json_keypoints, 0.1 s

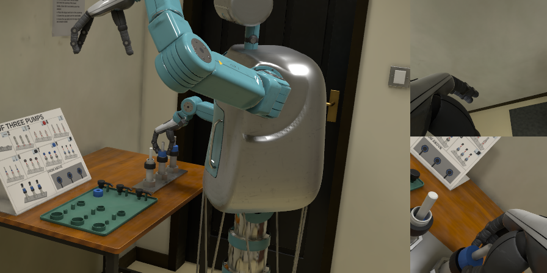R 241 -584 123, 0 0 -100, 87 -49 0, 28, tips 15 26 124, 21 69 125, 3 67 125. L 433 224 605, 0 0 -100, -100 0 0, 96, tips 15 12 123, 21 -106 124, 4 -106 125. Base. Camera 357 1535 761, -13 -96 -26, -99 11 7
{"right": {"points": [241.0, -583.8, 243.3, 220.3, -572.3, 123.3, 261.8, -595.8, 123.3], "thumb": [14.8, 25.6, 124.1], "index": [20.7, 69.2, 125.1], "middle": [3.5, 67.4, 125.3]}, "left": {"points": [433.5, 224.0, 725.0, 375.1, 223.9, 605.2, 491.1, 223.9, 604.9], "thumb": [15.2, 12.0, 123.1], "index": [21.2, -105.7, 124.2], "middle": [4.1, -106.2, 125.3]}, "base": [0.0, 0.0, 0.000]}

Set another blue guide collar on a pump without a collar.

{"right": {"points": [241.0, -583.8, 243.6, 226.8, -576.0, 123.5, 255.4, -592.2, 123.6], "thumb": [14.8, 31.6, 123.1], "index": [20.7, 65.2, 124.1], "middle": [4.5, 65.4, 124.3]}, "left": {"points": [433.6, 223.8, 725.0, 375.3, 223.7, 605.2, 491.3, 223.7, 604.9]}, "base": [-0.1, -0.1, 0.000]}
